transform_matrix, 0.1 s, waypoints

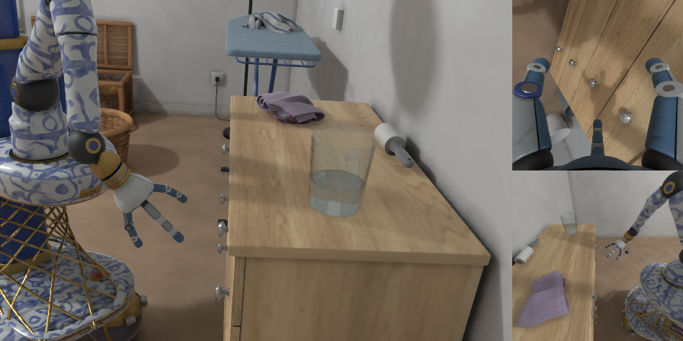R 504 60 183, 35 52 -78, 59 52 61, 142, tips 0 -82 147, 71 41 146, -71 41 146. Camera 1305 -569 781, -60 69 -41, 73 68 7
matrix: -0.724 0.595 0.350 0.504 0.678 0.518 0.522 0.060 0.129 0.615 -0.778 0.183; gripper: 0.142; thumb: 0.000 -0.082 0.147; index: 0.071 0.041 0.146; middle: -0.071 0.041 0.146

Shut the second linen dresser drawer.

done
